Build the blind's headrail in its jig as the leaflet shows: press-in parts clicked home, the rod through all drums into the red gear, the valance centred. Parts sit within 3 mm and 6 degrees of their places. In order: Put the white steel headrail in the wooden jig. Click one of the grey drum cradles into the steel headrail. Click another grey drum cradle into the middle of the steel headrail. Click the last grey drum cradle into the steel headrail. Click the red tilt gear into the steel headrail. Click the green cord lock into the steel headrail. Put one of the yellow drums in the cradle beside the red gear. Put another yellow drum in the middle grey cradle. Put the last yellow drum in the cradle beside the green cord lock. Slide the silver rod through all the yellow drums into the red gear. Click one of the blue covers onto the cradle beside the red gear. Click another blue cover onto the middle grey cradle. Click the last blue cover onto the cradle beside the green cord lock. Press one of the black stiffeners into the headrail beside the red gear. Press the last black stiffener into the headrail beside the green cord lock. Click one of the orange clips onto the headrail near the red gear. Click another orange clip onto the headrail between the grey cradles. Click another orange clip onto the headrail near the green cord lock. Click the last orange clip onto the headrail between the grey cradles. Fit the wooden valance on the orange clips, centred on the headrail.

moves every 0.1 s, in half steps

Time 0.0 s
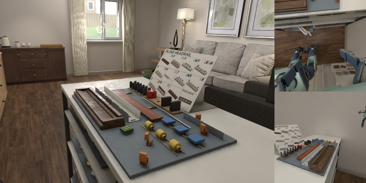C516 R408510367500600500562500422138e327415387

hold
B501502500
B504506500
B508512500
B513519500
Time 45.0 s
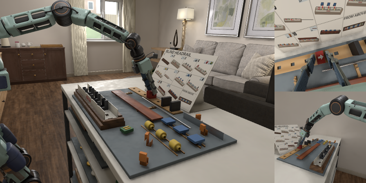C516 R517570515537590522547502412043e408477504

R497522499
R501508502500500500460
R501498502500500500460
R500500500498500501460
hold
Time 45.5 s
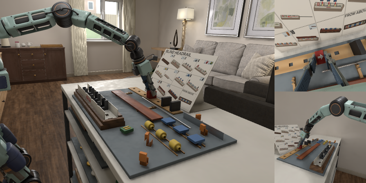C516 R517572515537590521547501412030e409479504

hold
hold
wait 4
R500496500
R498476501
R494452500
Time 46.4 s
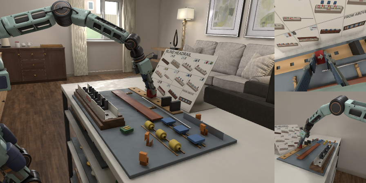C516 R516569515537590521547501412029e408478504

R470440501
R444440501
R412458501500500500500
R389478502
R379488504
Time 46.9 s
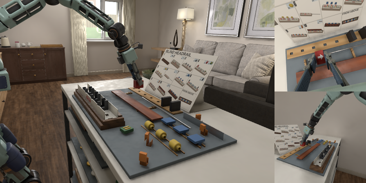C516 R495558516539590521547501412029e394454507

R377490505e426420504
R377490505e426428500
R380490503e427434491
R380492503
R378492502
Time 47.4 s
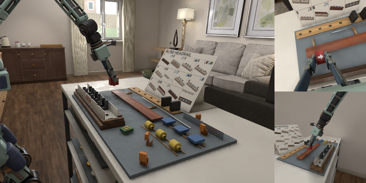C516 R461555517538590521547501412029e373433504

R377490505
R379490504
R381492505
R389496504
R422512504
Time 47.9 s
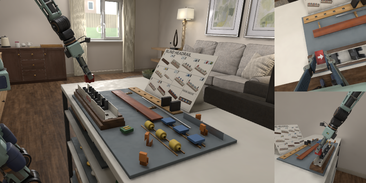C516 R429552518538590521547501412029e352420494

R455526501
R482522499
hold
hold
hold
hold
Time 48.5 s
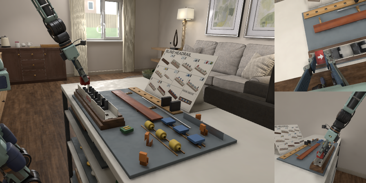C516 R426556518538590521547501412029e352420491

R500514500500502500500
R497530499e529510501
R496538500501500502500
R496538500
R500532500
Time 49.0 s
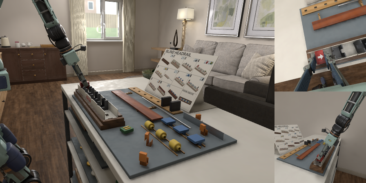C516 R425563518537590521547502412029e359423495

R502520499
R502514499
R499518498
R497520499
R497524499e516514519
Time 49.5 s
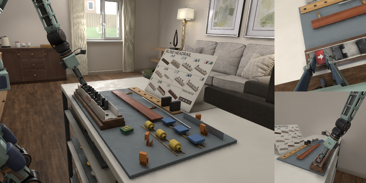C516 R426567518538590522547501412029e361425502

R497526499e518514517
Re517514515
R497520499
R497512499
R497504499
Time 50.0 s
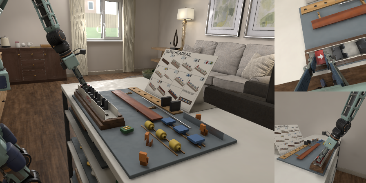C516 R426567518539589522547501412029e361425502

R497496499
R497494499
R497494499
hold
hold
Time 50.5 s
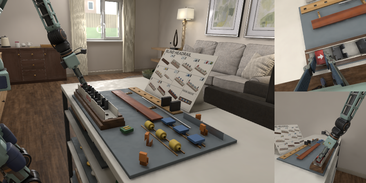C516 R426566518537590522547502412029e361425499

hold
R497502499
R497506499498502501510
R497506499498500501507
hold
hold
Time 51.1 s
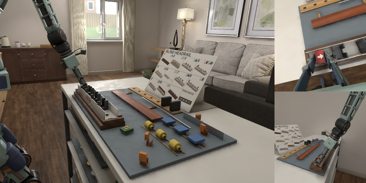C516 R425567518537590521547501412036e361425501

R500500500500502500500
hold
R500496500
R500478500
R499460503
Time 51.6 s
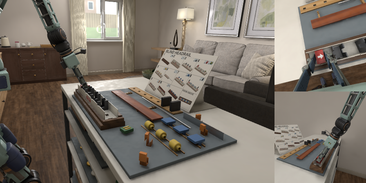C516 R425565518537590521546501411036e360424498

R500456500
R504462500502500499500
R504470500
R501478502
R498488501
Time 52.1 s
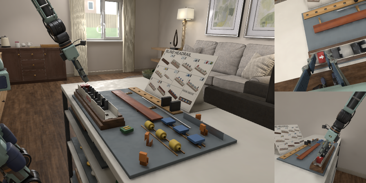C516 R426555518538590522547502412036e352420491

hold
hold
hold
hold
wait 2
R498502501
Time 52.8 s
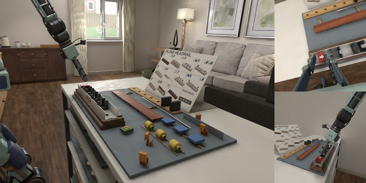C516 R425555518538590521546502411036e351419491

hold
R500500500
hold
hold
B497497500
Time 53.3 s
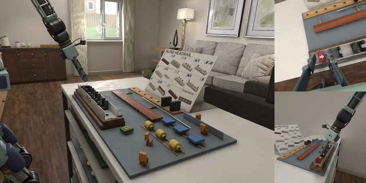C516 R425555518537590521546502411036e352419491

B492492500
B486486500
B480481500
B474476499
B470472499
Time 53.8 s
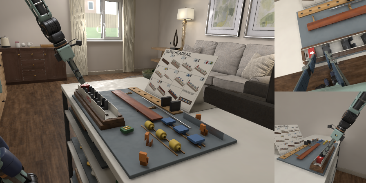C516 R423555503538590521546502411036e350419479

B468469500
B466467500
B464465499
R500500500 B463465499
B464466499
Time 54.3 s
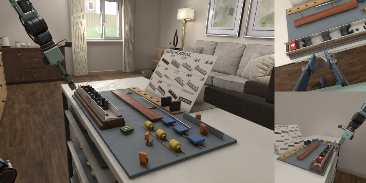C516 R420555479538590521546502411036e346419452

B467468500
B470471500
B474475500
B479479499
B484484499
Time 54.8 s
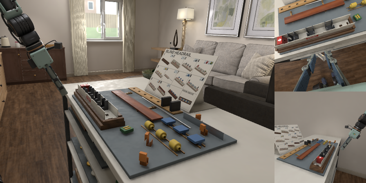C516 R417555456538590521546502411036e343419431

B489490500
B495495500
B499497500
B500495500
B500491500
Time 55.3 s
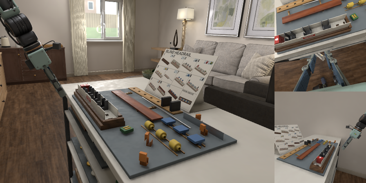C516 R417555452538590521546502411036e343419426

B500486500
B499482500
B499478500
B499475500
B500472500
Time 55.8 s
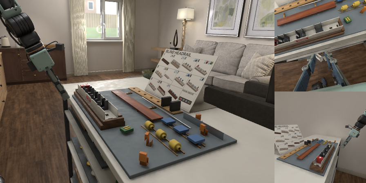C516 R423555444538590521546502411036e349419417

B500469500
B499467500
B499466500
B499464500
B500463500
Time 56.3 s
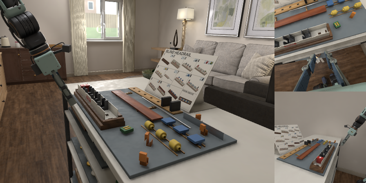C516 R435555427538590521546502411036e360419403

B500463500
B499463500
B499464500
B500464500
B500466500
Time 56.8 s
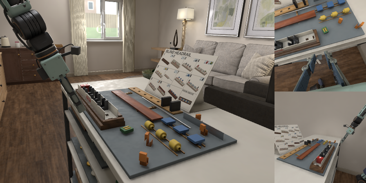C516 R447555411538590521546502411036e372419386

B499468500
B499471500
B500474500
B500477500
B500481500
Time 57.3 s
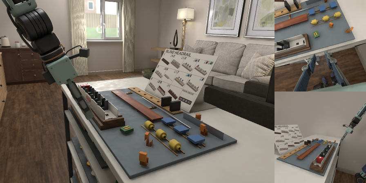C516 R456555399538590521546502411036e382419374

B499484500
B500488500
B500493500
B500497500
B502497500
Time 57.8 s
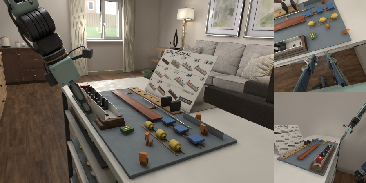C516 R459555396538590521546502411036e385419369

B507492500
B513486500
B518480500
B522475500
B525471501
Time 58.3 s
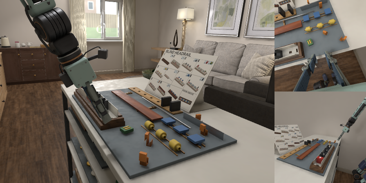C516 R472555393538590521546502411036e396419367

B528468501
B530466500
B531465500
B531465500
B530467501
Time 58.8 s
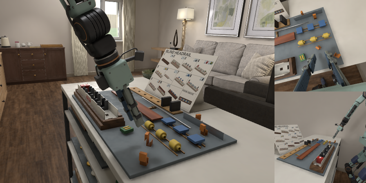C516 R494555389538590521546502411036e421419363

B527470501
B524473500
B520477500
B515482500
B511488500
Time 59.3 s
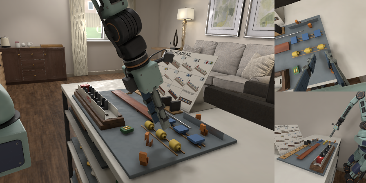C516 R513555386537590521546502411036e439420359

B505494500
hold
hold
hold
hold
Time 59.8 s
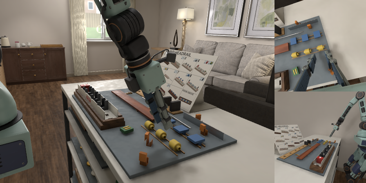C516 R514555386538590521546502411036e441419359

hold
R497500503500500500508
R488506518496498506500
R474514537491494510500
R459524558487492516500e489514567
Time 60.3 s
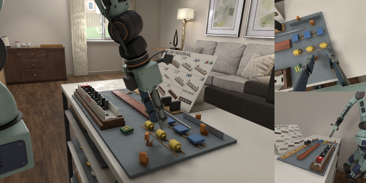C516 R510557391532593518549501413044e439420364

R447530571485490521500e485522584
R439532577484490524500
R436534580483488526500
R439532577485488526500
R443532573486490525500
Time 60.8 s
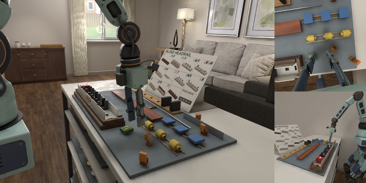C516 R495566410510599506557499418044e435428388

R455528555490492519500
R473524535496494510500
R488514513
R497504503501500502500
hold
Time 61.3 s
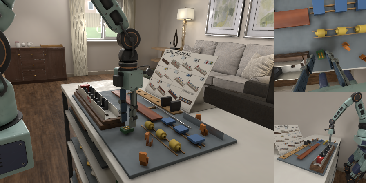C516 R488571418500600501561500420045e436434396

hold
hold
R497504497500498500500
R493508494501498502500
R493516494
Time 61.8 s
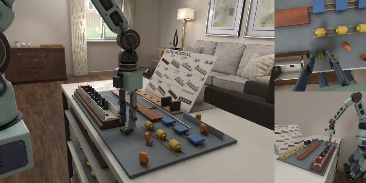C516 R487572417499600501561501421045e436434396

R497524497
R500524500
R500518500
R500510500
R500504500500498500460
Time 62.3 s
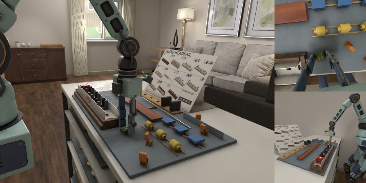C516 R487577417499600501561501421044e439436398

R500500500502500499460
R500498500502500499460
R500498500500500500500
hold
hold
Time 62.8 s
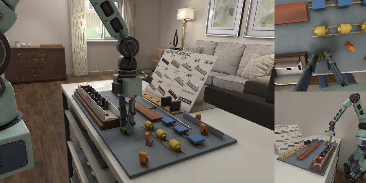C516 R487576417499600502561502421031e439436398

hold
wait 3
R500496500
R500478500e481490497
R497456503e469480487
R488438513500502500500
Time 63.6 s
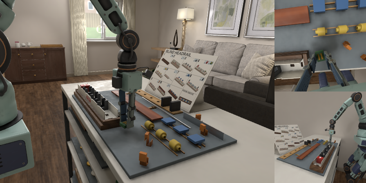C516 R486570418499600502561502421031e436434396

R481430523500504500500
R468430537498508501500
R456436550498512501500
R442448565500514500500
R436468571500514500500
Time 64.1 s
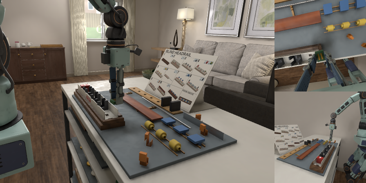C516 R475553430500600502553501415031e422427389

R442502565500512500500
R456532550501510502500
R473550530501508502500
R490556513
R497552503
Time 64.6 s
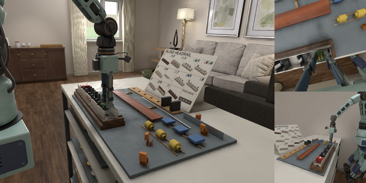C516 R466563440499600501547501412031e418432398

R500544500e505518524
R499524498502500499500e501510513
Re499502503
R500498500
hold
hold
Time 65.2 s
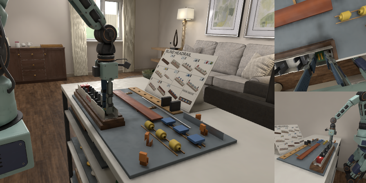C516 R466568440500600501547501412031e419435401

hold
R499502498
R497504497
R497508497
R497512499
R500518500
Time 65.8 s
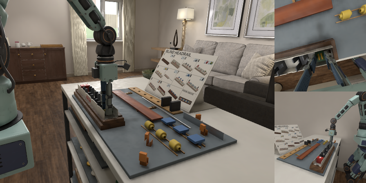C516 R465569440500600501547501412031e419435402

R500520500
R500518500
R500522500
R500524500
hold
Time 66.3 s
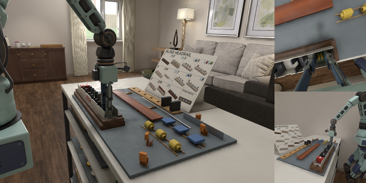C516 R466571439500600502547502412031e420436403

R500516500
R500508500
R500500500
R500492500
hold
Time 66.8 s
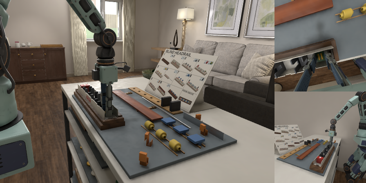C516 R466571439500600501547501412031e420436402

R500494500
hold
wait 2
R500502500
R500506500500498500510
R500506500500498500507
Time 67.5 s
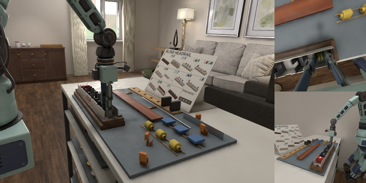C516 R466571439500600501547501412032e420436402

hold
hold
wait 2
R500496500
R500476500
R502452499
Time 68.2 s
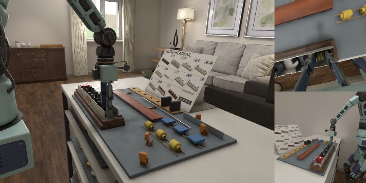C516 R466569440500600501548501412038e419435401

R517440493
R540442486500502500518
R574464476
R603492467e550512512
R615506459e563524522
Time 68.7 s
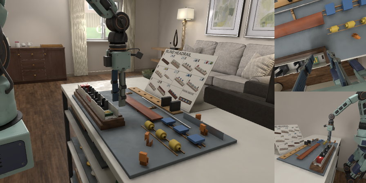C516 R478557435500600502547501412053e425432396

R613510460e568526520
R606518463500500500500e570530517
R594528466
R562540477
R527542491
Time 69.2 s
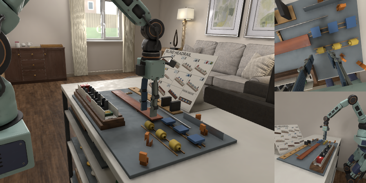C516 R507564425499600501547502412056e443440401

R506528500
hold
hold
R500498500
hold
hold
